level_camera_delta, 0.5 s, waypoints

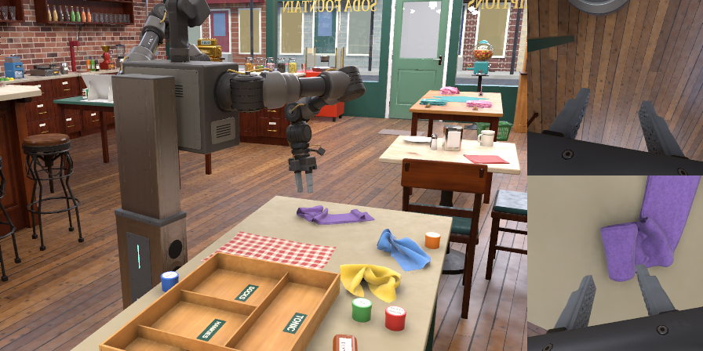R 152 563 1853, 11 98 -17, 56 -21 -80, 49. L -255 409 2157, 0 100 0, -86 0 52, 59. Base. Camera 657, 0 26 96, 100 0 0

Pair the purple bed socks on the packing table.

R501520500494503496494 L500500500
